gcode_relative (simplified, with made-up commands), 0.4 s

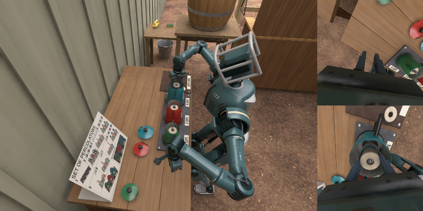R 346 -255 185, 0 0 -100, -90 -45 0, 55. L 331 429 223, 1 0 -100, 36 -93 0, 24. Base. Camera 347 860 1103, 8 -69 -72, -99 -12 0

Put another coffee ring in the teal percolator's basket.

T1 G91 G1 X-0.3 Y-1.0 Z-5.3 A0.0 B0.0 C0.0 S50.1
T2 G91 G1 X0.0 Y0.0 Z0.0 A0.0 B0.0 C0.0 S24.1
